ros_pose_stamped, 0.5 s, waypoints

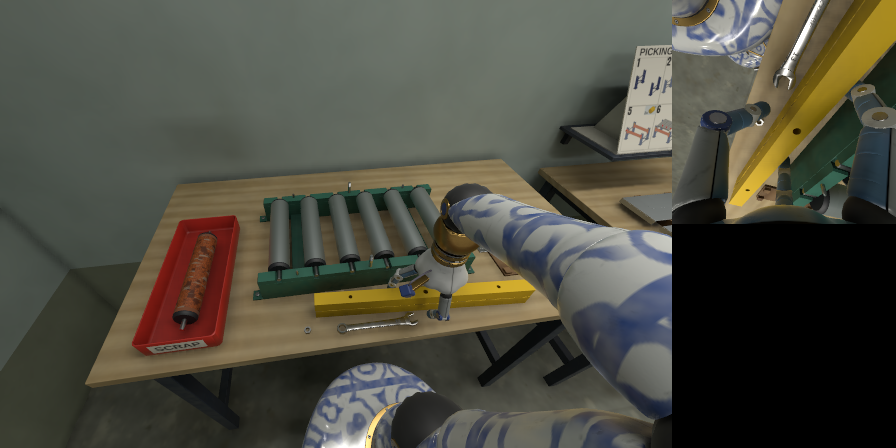R 284 -92 46, -1 0 -100, 100 -7 -1, 104, tips 0 -26 147, 67 39 146, -66 39 147. Base. Camera 21 139 555, 71 -10 -70, -14 -99 0
pose: {position: {x: 0.2836, y: -0.0918, z: 0.0457}, orientation: {x: -0.731, y: -0.682, z: 0.002, w: 0.002}}
gripper: {position: 0.1039}
thumb: {thumb_x: 0.0000, thumb_y: -0.0265, thumb_z: 0.1469}
index: {index_x: 0.0666, index_y: 0.0385, index_z: 0.1465}
middle: {middle_x: -0.0660, middle_y: 0.0386, middle_z: 0.1466}
base: {forward: 0.0000, left: 0.0000, turn_left: 0.000}

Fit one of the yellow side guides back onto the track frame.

pose: {position: {x: 0.2836, y: -0.0917, z: 0.0458}, orientation: {x: -0.731, y: -0.682, z: 0.002, w: 0.003}}
gripper: {position: 0.0907}
thumb: {thumb_x: 0.0000, thumb_y: -0.0056, thumb_z: 0.1424}
index: {index_x: 0.0658, index_y: 0.0378, index_z: 0.1466}
middle: {middle_x: -0.0660, middle_y: 0.0382, middle_z: 0.1466}
base: {forward: 0.0002, left: -0.0004, turn_left: -0.001}
